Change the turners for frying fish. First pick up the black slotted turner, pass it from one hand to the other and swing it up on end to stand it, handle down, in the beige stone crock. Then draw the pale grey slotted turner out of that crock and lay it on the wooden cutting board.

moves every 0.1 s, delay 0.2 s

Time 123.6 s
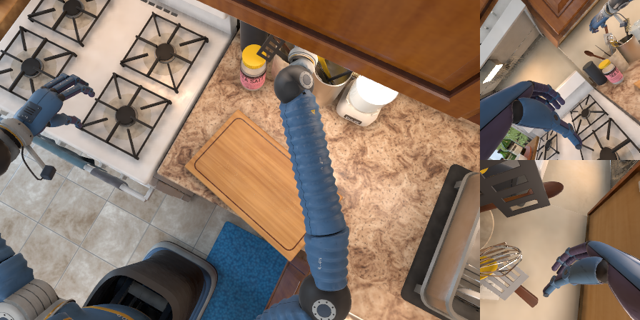C579 R557676375575540553459465584033t515518644i523565642m506566642r489566637e545691209 L402680319519591537458541419070t515501643i523416642m506416642r490415637e278704296

R487520511490511509500e465501533
R480522510488511509500
R478523509488511508500
R481521508489510508500
R486515505492507506500
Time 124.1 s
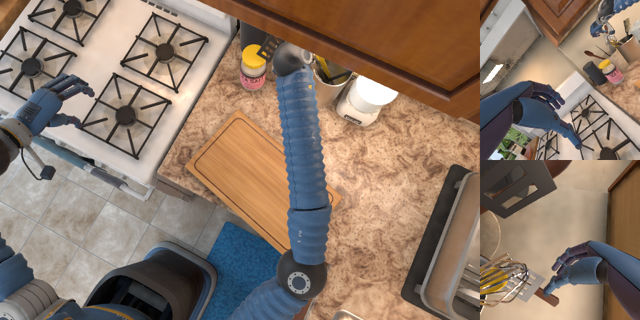C579 R558686381574558533481471594033t515518644i523565642m506566642r489566637e531691223 L402679319519591537458541419070t515501643i523416642m506416642r490415637e278704296

R490508502495504504500
hold
R499499498
L501498498
hold
